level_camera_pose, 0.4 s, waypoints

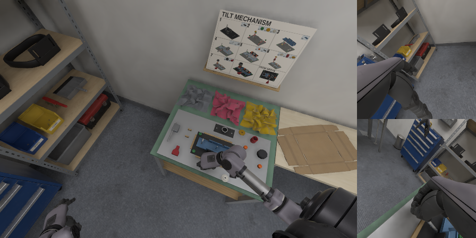R 147 857 188, 0 100 1, -100 0 1, 2, tips 15 38 123, 21 47 121, 5 63 126, -12 43 56, -28 40 51. L -447 779 -22, 0 100 0, 58 0 -81, 96, tips 15 12 123, 26 -105 124, 5 -106 125, -16 -106 122, -40 -102 103. Base. Head -36 60. Camera 1668, 0 87 50, 100 0 0
R537714297500600501400500501002t500500500i500500500m500500500r500500500l500500500 L388695244500600500558500419096t500500500i500500500m500500500r500500500l500500500 B500500500 E500500

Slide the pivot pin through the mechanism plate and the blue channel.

R537714297501600504401501512000t501520492i500498499m500478489r500499500
